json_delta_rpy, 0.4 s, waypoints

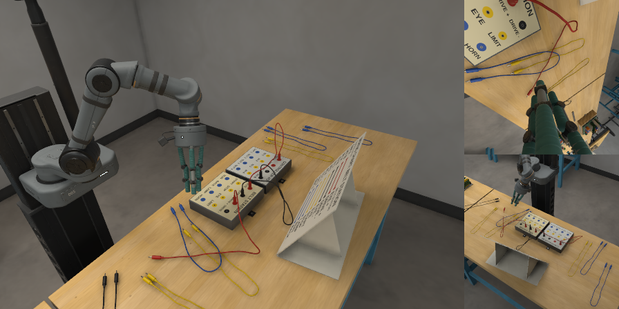R 551 184 190, 25 -35 -90, 94 33 13, 24. Base. Camera 1137 -337 832, -52 64 -56, 80 60 -5

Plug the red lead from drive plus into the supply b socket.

{"arm": {"position": {"x": 16.1, "y": -109.6, "z": -104.3}, "rotation": {"roll": 9.1, "pitch": 26.0, "yaw": 7.5}}}
